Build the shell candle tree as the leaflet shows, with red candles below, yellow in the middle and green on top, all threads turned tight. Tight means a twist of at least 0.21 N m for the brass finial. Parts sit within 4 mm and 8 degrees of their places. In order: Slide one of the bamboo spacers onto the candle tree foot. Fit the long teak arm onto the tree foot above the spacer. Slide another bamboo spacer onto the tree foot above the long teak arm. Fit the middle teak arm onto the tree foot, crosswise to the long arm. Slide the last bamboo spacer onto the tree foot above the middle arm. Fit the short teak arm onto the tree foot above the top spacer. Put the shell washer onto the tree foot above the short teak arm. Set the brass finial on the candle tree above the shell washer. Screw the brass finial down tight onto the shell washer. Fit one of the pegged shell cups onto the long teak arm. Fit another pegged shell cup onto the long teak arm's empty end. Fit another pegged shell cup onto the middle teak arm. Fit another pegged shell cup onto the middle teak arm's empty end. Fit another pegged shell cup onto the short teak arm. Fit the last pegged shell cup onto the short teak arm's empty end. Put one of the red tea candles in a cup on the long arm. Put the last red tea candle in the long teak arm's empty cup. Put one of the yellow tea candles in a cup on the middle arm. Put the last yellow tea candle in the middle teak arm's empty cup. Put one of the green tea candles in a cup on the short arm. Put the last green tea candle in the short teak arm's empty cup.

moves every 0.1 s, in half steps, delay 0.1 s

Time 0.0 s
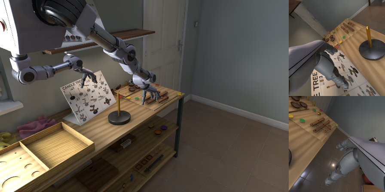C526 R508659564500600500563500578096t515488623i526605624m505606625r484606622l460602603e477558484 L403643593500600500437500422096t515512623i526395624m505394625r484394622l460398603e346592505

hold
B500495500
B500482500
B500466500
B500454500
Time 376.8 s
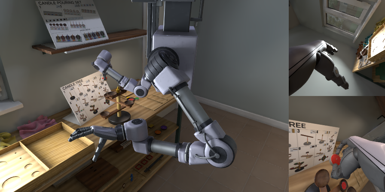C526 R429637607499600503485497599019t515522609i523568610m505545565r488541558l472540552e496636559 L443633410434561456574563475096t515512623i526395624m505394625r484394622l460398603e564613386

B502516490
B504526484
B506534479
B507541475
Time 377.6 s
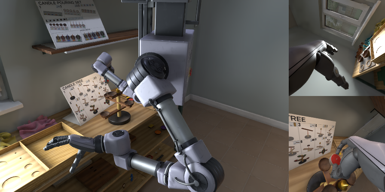C526 R435637592500600503498497600019t515522609i523568610m505545565r488541558l472540552e496636538 L424633394429561465570562466096t515512623i526395624m505394625r484394622l460398603e543613359

B512566459
B512567458
B513570456
B513570457
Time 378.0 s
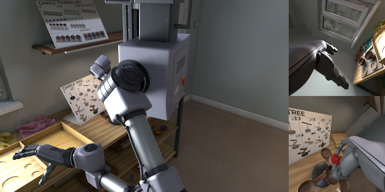C526 R438637576500600503510497599019t516522609i523568610m505545565r488542557l472540552e492636516 L402633382425561474566563458096t515512623i526395624m505394625r484394622l460398603e517613332

B512568458
B512567458
B512564460
B511558464
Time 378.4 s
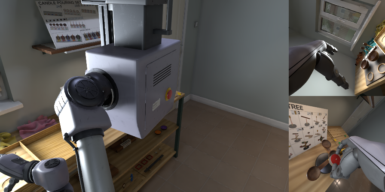C526 R439638559500600503523497597019t516522609i523568610m505545565r488542557l472540552e486636493 L379633371422561484560562450096t515512623i526395624m505394625r484394622l460398603e487613307

B509552467
B508546471
B506540475
B505533480
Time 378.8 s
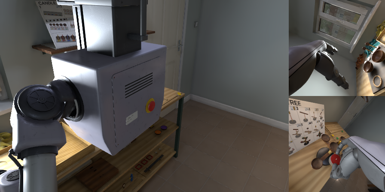C526 R439638547501600503532497595019t516522609i523568610m505545565r488542557l472540552e478636475 L361633365421561491554562444096t515512623i526395624m505394625r484394622l460398603e460613290

B504525484
B503516489
B501508495
hold
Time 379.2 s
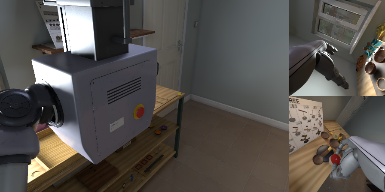C526 R439638541501600503536497593019t516522609i523568610m505545565r488542557l472540552e474636467 L353633364421561495552563442096t515512623i526395624m505394625r484394622l460398603e447613283

hold
hold
hold
hold
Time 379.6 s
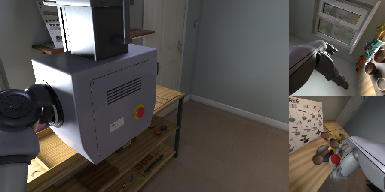C526 R439637542501600503536497593019t516522609i523568610m505545565r488542557l472540552e474636467 L353633364421561495552563442096t515512623i526395624m505394625r484394622l460398603e446613283

hold
R480510499500506500500
R458522498500512500500t500505499
R443534501500522500500
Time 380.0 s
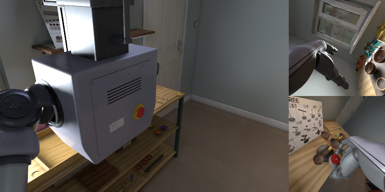C526 R436639541501600503539497592019t516522609i523568610m505545565r488542557l472540552e472636466 L353633363421561495552562442096t515512623i526395624m505394625r484394622l460398603e446613283

R444544505500532500500
R452552510500538500500
R460560516503538501500
R476566522503538501500
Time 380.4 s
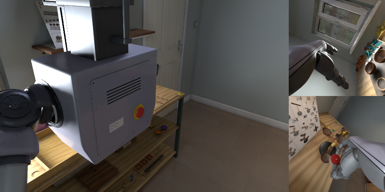C526 R425649543502600502560497580019t516522609i523568610m505545565r488542557l472540552e461632465 L353633363421561495552563442096t515512623i526395624m505394625r484394622l460398603e446613283

R494568528500538500500
R514564534500538500500
R530558535501538502500
R541552531501538502500
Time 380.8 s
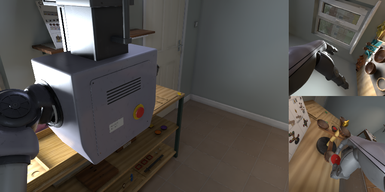C526 R425663549503600502580496560019t516522609i523568610m505545565r488542557l472540552e456626470 L353633363421561495552563442096t515512623i526395624m505394625r484394622l460398603e446613283

R544546528500534500500
R540538525500524500500
R530528517501512502500
R517518508500506500500
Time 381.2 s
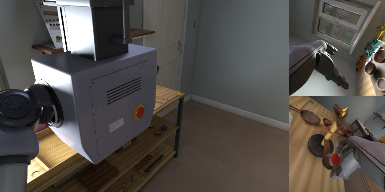C526 R434673555503600502591496541019t516522609i523568610m505545565r488542557l472540552e458623478 L353633364421561495552563442096t515512623i526395624m505394625r484394622l460398603e446613283

R507506503500502500500
R498498501
hold
R500502500
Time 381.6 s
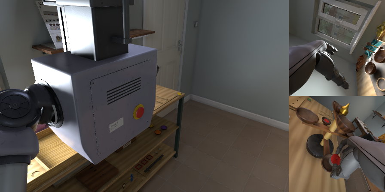C526 R435674555503600502592497540019t516522609i523568610m505545565r488542557l472540552e459623479 L353633363421561495552563442096t515512623i526395624m505394625r484394622l460398603e446613283

R499512503
R499524506
R500530504
R499530503
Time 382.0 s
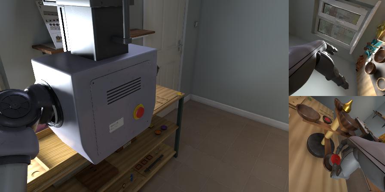C526 R435678556503600502592497540019t516522609i523568610m505545565r488542557l472540552e458622479 L353633363421561495552563442096t515512623i526395624m505394625r484394622l460398603e446613283

R499526503
R498520501
hold
hold
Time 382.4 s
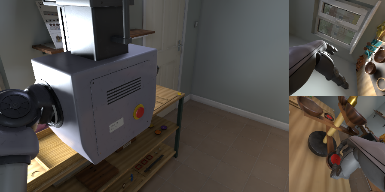C526 R435683557503600502592497540019t516522609i523568610m505545565r488542557l472540552e457621480 L353633363421561495552563442096t515512623i526395624m505394625r484394622l460398603e446613283

hold
R502500499
hold
hold
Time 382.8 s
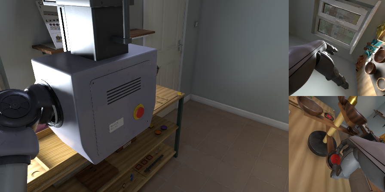C526 R435683556503600502592497540019t516522609i523568610m505545565r488542557l472540552e457621480 L353633363421561495552563442096t515512623i526395624m505394625r484394622l460398603e446613283

hold
Rt501504499i500496499
Rt500501500i500499500
Rt500499500i500501500
hold
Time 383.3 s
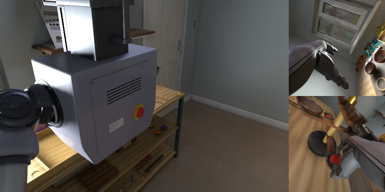C526 R435683556503600502592497540019t516522609i523568610m505545565r488542557l472540552e457621480 L353633363421561495552563442096t515512623i526395624m505394625r484394622l460398603e446613283

Rt500498500i500502500
Ri500502500
Rt500498500i500502500
hold
Rt500498500
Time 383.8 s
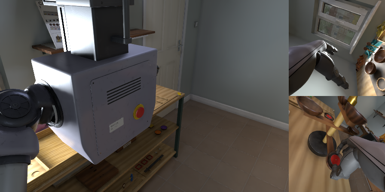C526 R435683556503600502592497540023t516520609i523571610m505545565r488542557l472540552e457621480 L353633363421561495552563442096t515512623i526395624m505394625r484394622l460398603e446613283

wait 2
R499480498t500496500i500504500
R501460494t500494500i500506500m500499504r500499504l500499503
R514454481t500497500m500499507r500498506l500498505
R533458462503496501500t500500499m500499507r500498507l500498505
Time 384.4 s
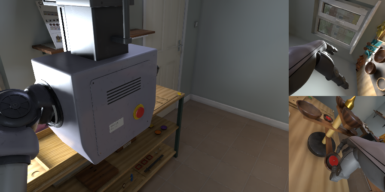C526 R435678556503600502592497540028t516516609i523574610m505544566r488542557l472539553e458622479 L353633363421561495552563442096t515512623i526395624m505394625r484394622l460398603e446613283

R558478442506492501500t500502500m500500505r500499505l500499504
R578494426507488503500m500500503r500500503
R588508427509486503500r500500502l500500502
R594514435510484505500
